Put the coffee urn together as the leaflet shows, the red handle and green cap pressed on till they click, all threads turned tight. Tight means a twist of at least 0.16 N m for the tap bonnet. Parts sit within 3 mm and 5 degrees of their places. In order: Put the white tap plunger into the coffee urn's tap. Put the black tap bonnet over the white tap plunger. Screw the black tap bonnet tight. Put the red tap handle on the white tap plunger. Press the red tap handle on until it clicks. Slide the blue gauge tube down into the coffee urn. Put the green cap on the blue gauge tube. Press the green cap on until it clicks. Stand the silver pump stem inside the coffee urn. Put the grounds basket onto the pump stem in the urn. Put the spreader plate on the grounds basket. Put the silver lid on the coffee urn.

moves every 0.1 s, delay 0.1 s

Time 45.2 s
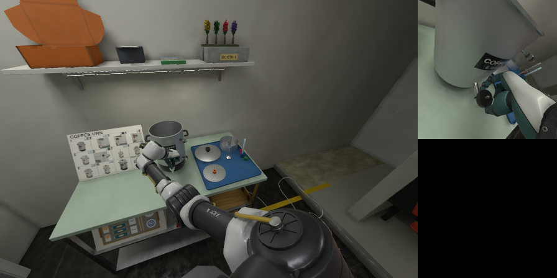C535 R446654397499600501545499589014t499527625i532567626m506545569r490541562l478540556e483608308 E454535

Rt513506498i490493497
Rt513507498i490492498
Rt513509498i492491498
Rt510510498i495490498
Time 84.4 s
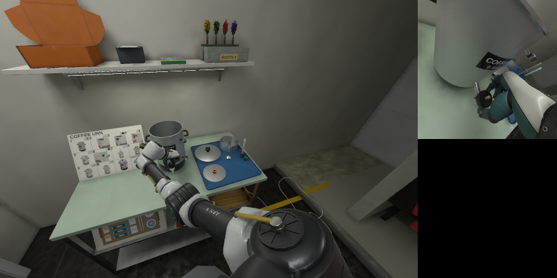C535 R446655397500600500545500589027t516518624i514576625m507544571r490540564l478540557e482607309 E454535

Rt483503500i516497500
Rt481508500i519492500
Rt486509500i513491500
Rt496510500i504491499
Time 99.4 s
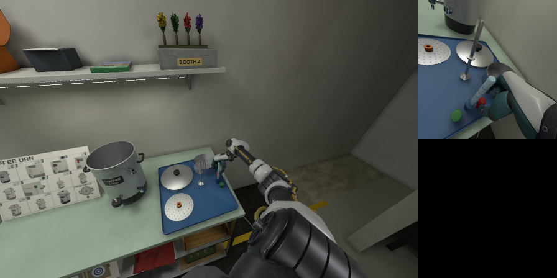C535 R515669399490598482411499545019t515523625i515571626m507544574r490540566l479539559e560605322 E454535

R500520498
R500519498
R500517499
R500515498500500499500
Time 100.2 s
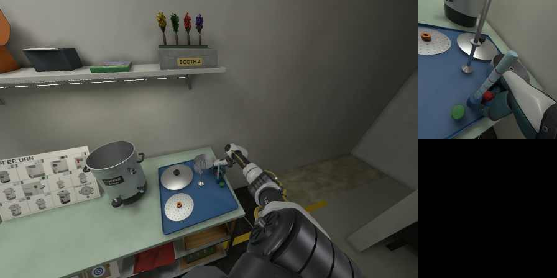C535 R516680399491598482411500545019t515523625i515571626m507544574r490540566l479539559e552608323 E454535

hold
Rt500505500i500494500
Rt500505500i501494500
Rt500504500i501494500
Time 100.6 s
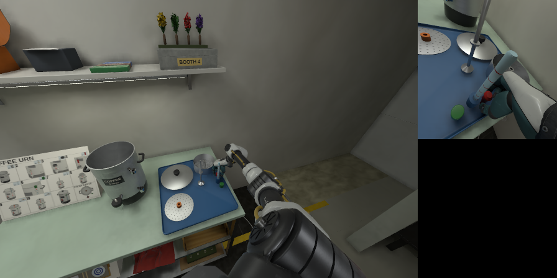C535 R516680399491598482411500545010t515529625i515564626m507544574r490540566l479539559e551608323 E454535

Rt500504500i501493500
Rt500505500i501493500
Rt500505498i500495498
Rt501511496i501490495m500500497r500500497l500500498
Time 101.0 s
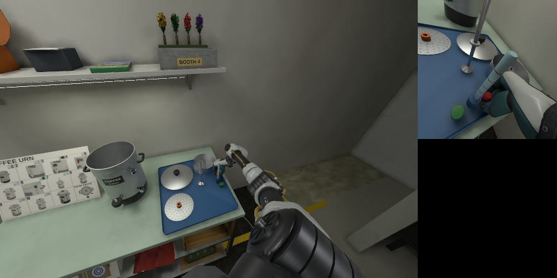C535 R516680399491598482411500545005t515531625i516559627m507544574r490540566l479539559e551608323 E454535

Rt501515495i502486494
Rm500500497r500500497l501500497
Rm500500497r500500497
Rm500500497l501501498
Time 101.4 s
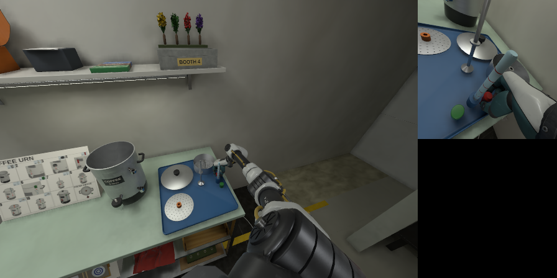C535 R516680399491598482411500546004t515532624i516558625m507544571r491540562l479539556e551608323 E454535

Rm500500497r499500497l500500498
hold
Rt502514495m500500497r500500497l500500498
R500492498
R500483499m500500497r500501498l500501498
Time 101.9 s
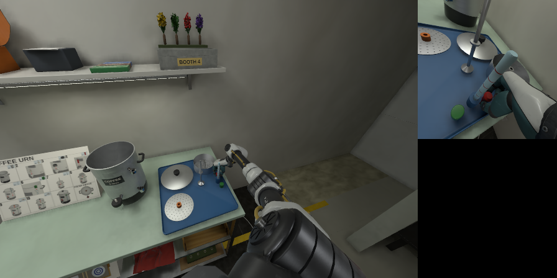C535 R516680399491598482411500545004t515532624i516558625m507544567r490540559l479539554e551608323 E454535

R497473501500503500500
R492467504500506500500t502514496m500501498l500501499
R485464507500510500500m500501498r500501499l500501499
R480463511500514500500
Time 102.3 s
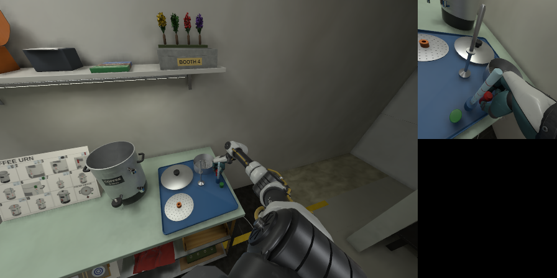C535 R515673400490598482413500548004t515533624i516559625m507544564r490541557l479541552e556607322 E454535

R473464512500517500500
R467464513500519500500r499501499
R459464509500520500500
R455465505500520500500
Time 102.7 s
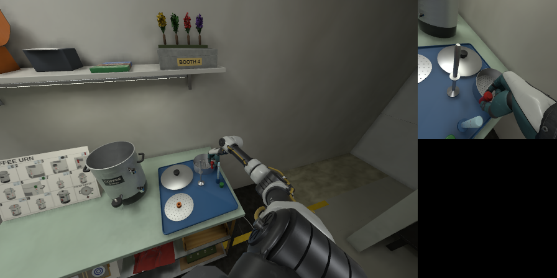C535 R505659405487598484424500565004t515532624i516559625m507545563r490542556l478541551e557607322 E454535

R451468496500520500500
R450472488500520500500
R450478477500520500500
R453485467500520500500
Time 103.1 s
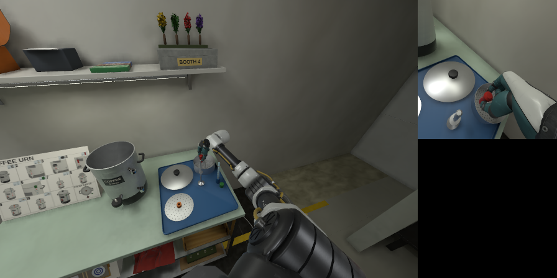C535 R488648405483598488444501583004t515533624i516559625m507545563r490542556l478541551e548613321 E454535

R459493461500520500500
R467501458500519500500
R476506463500516500500
R485509471500512499500
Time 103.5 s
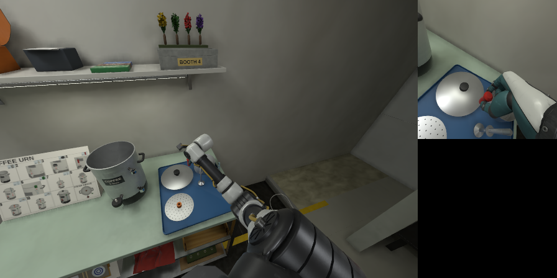C535 R472645392480598493467501594004t515533624i516559625m507545563r490542556l478541551e534625311 E454535

R492507482500507499500
R497504491
R499500497500501500500
hold
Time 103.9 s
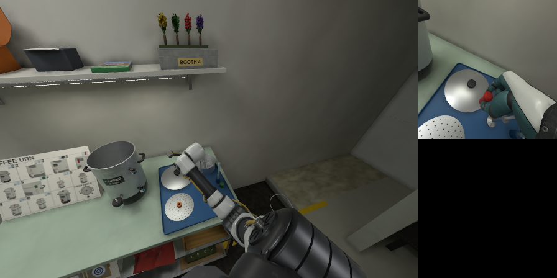C535 R468648384480598495478501598004t515532624i516559625m507545563r490542556l478541551e528630303 E454535

hold
hold
hold
B500503500
B500512500
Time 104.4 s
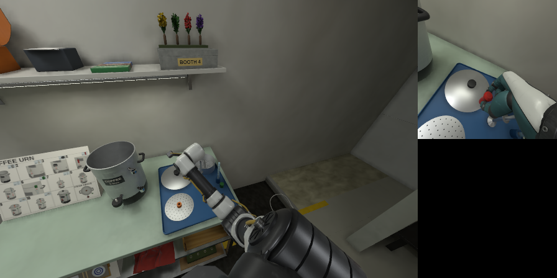C535 R467648384480598495478501598004t515532624i516559625m507545563r490542556l478541551e528630303 E454535

B500527500
R497497496 B501541501
B501552501
B501560501
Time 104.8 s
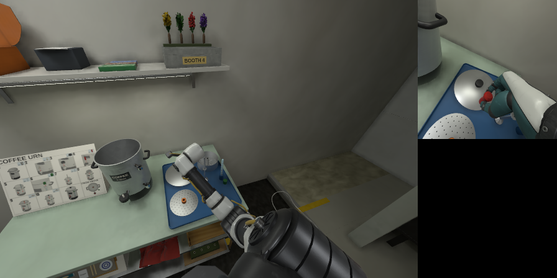C536 R466648383480598495478501598004t515532624i516559625m507545563r490542556l478541551e527630303 E454535

B500563500
B501563501
B501559501
B501553501
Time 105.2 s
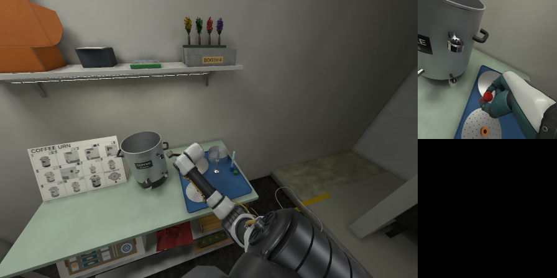C535 R467648384480598495478501598004t515532624i516559625m507545563r490542556l478541551e530630306 E454535

B500541500
B500528500
B500514500
hold
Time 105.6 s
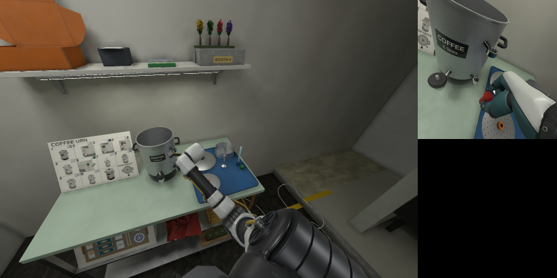C535 R468648385481598495478501598004t515532624i516559625m507545563r490542556l478541551e531630305 E454535

hold
hold
hold
hold
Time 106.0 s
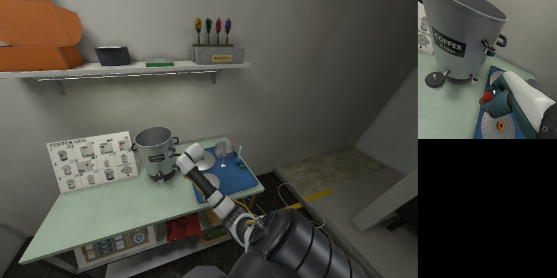C535 R467648384480598495478501598004t515532624i516559625m507545563r490542556l478541551e528630302 E454535

Rt503514496r500501500
hold
hold
R494492495500501500500
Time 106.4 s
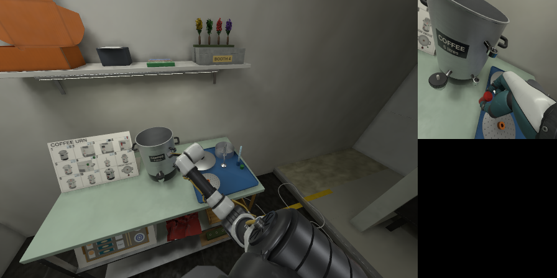C535 R467648384480598495478501598004t516532624i516559625m507545563r490543556l478541551e528630303 E454535

R486485490500503500500
R473478483501507500500
R464478481501510500500
R456482483501514501500
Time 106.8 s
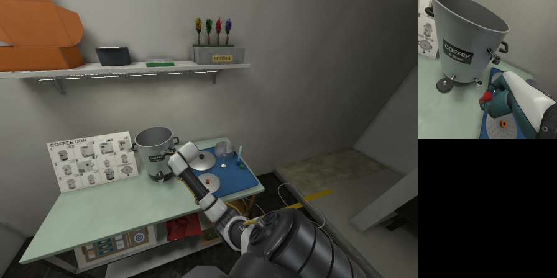C535 R461643380480598496484500599004t516532624i516559625m507545563r490543556l478541551e520631301 E454535

R453488488501517501500
R452495494501517500500
R454499497501515500500
R464503499501510500500
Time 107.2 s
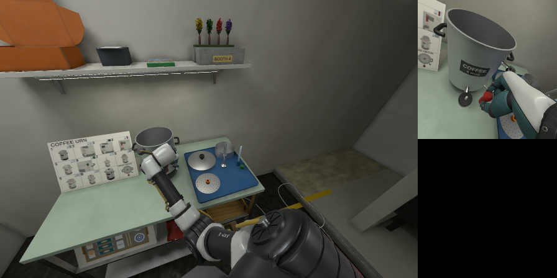C535 R444639377479598502505499600004t516532624i516559625m507545563r490543556l478541551e497628293 E454535

R476504499501506500500
R488503499500503500500
hold
hold
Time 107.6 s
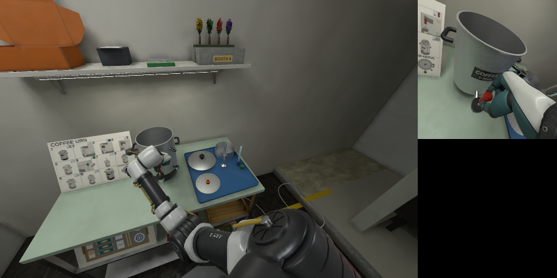C535 R435641377479598504513499599004t516532624i516559625m507545563r490543556l478541551e488624291 E454535

hold
R500499498
R500501497501500499500
R500503497
R500505497
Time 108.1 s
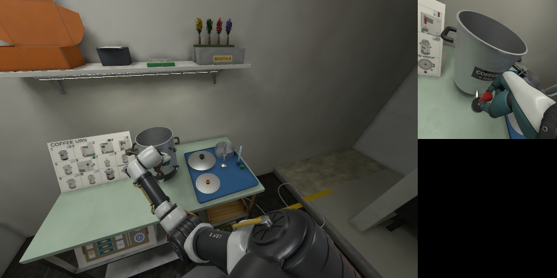C535 R435642377479598504513499599004t516532624i516559625m507545563r490543556l478541551e487624291 E454535

R500505498
R500505499
R500505499
R501505499
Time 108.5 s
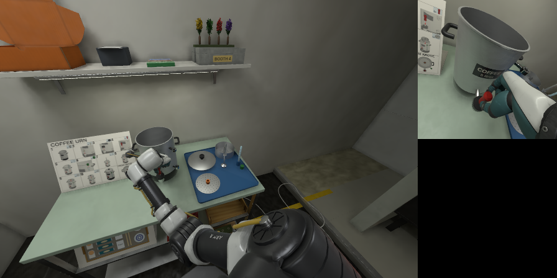C535 R435644377480598504513498599004t516532624i516559625m507545563r490543556l478541551e488624290 E454535

R501505498
R500504499t501514496
R500504499
R500502499
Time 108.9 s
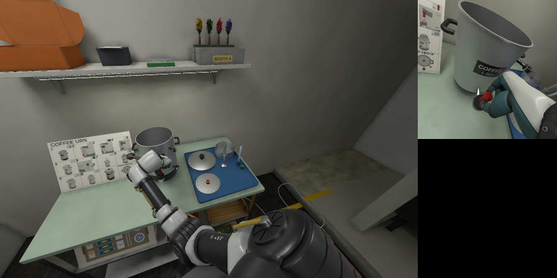C535 R435647377480598504513498599004t516532624i516559625m507545563r490543556l478541551e489625289 E454535

R500498499
hold
hold
hold
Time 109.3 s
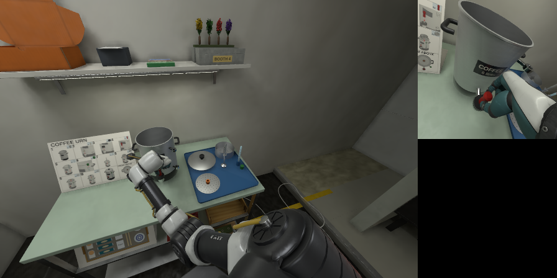C535 R435647377480598504513498599004t516532624i516559625m507545563r490543556l478541551e488625290 E454535

hold
hold
Rt501511496i502489496
R500499498t500504499i501496499
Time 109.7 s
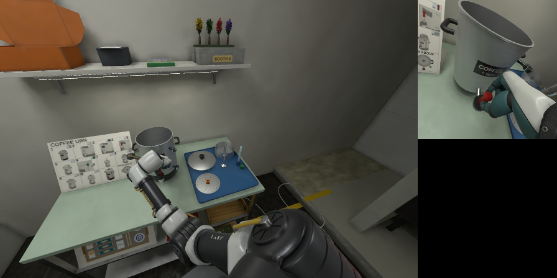C535 R435647377480598504513498599004t516532624i516559625m507545563r490543556l478541551e488625290 E454535

Rt500499500i500501500
Rt500497500i499503500
Rt500495500i499504500
Rt500490500i499511500m500500502r500500503l501498502
Rt500493500m500499507r500499504l501498505
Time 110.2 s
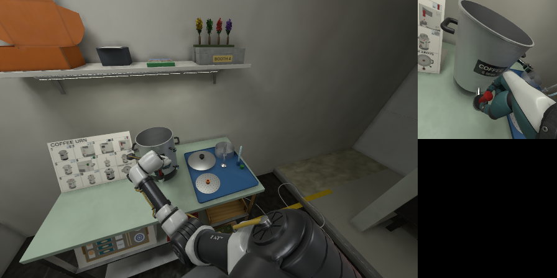C535 R435647377480598504513498599011t515528624i515563626m507545563r490543556l478541551e489625289 E454535

Rt500497500i500506500m500499505r500498507l501498505
Rm499499508r500499504
Rl500500502
R500496499r500500502l500500502
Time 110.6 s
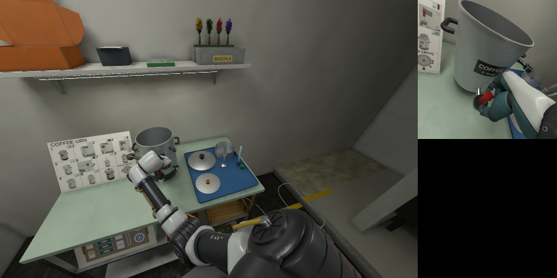C535 R435647377480598504513498599019t515523624i515571626m506543571r490541563l479539556e489625289 E454535

R500489499m500500502
R500479499r500500502l500500502
R499475498499500497500
R499478497498500493500r500499501
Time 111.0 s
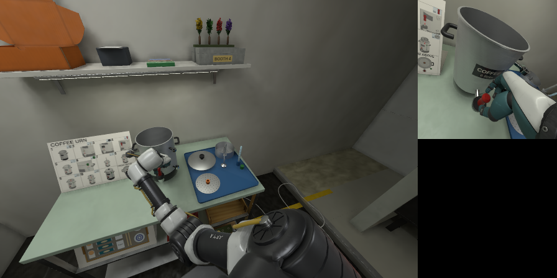C535 R435644377480598504513498599019t515523624i515572626m506543574r490541565l478539558e488624290 E454535

R498483497498500490500r500499501
R498487497498500487500
R498491497498500488500
R499493497498500491500
